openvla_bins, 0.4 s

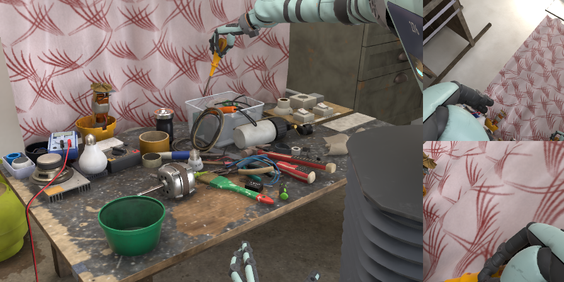R 21 -272 1402, -30 80 53, -88 -45 18, 3, tips 11 29 104, 17 32 99, 1 57 108. L 90 163 603, 27 -49 83, 94 33 -10, 81, tips 13 10 103, 18 -89 104, 3 -89 105. Camera 550, 0 -92 -39

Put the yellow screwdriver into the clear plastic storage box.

120 151 135 119 132 133 0 128 128 128 128 128 128 128 128 128 128 128 128 128 128 128 255 128 128 128 128 128 128 128 128 128
